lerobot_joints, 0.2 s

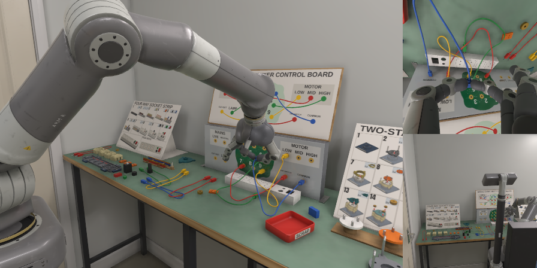R joints 61 42 58 89 -26 49 -130, 734 -144 146, 47 30 -83, -32 93 16, 4, tips 0 -16 159, 30 95 176, 0 11 160, -30 95 176. Torso joints 670. Base. Camera 47 -651 416, 65 73 -22, 75 -66 -1
{"j1.pos": 61.2, "j2.pos": 42.1, "j3.pos": 58.1, "j4.pos": 88.7, "j5.pos": -26.3, "j6.pos": 49.4, "j7.pos": -129.8, "grip.pos": 3, "thumb_x.pos": 0.0, "thumb_y.pos": -16.1, "thumb_z.pos": 158.7, "index_x.pos": 30.3, "index_y.pos": 94.8, "index_z.pos": 176.0, "middle_x.pos": 0.0, "middle_y.pos": 11.3, "middle_z.pos": 160.3, "ring_x.pos": -30.3, "ring_y.pos": 95.0, "ring_z.pos": 176.4, "t1.pos": 669.6, "forward.pos": 0.0, "left.pos": 0.0, "turn_left.pos": 0.0}

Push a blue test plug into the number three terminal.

{"j1.pos": 60.7, "j2.pos": 41.3, "j3.pos": 58.0, "j4.pos": 88.5, "j5.pos": -26.1, "j6.pos": 49.5, "j7.pos": -128.6, "grip.pos": 0, "thumb_x.pos": 0.0, "thumb_y.pos": -1.9, "thumb_z.pos": 149.2, "index_x.pos": 30.3, "index_y.pos": 95.5, "index_z.pos": 176.0, "middle_x.pos": 0.0, "middle_y.pos": -10.0, "middle_z.pos": 145.3, "ring_x.pos": -30.3, "ring_y.pos": 94.9, "ring_z.pos": 176.5, "t1.pos": 669.6, "forward.pos": 0.1, "left.pos": 0.0, "turn_left.pos": 0.0}
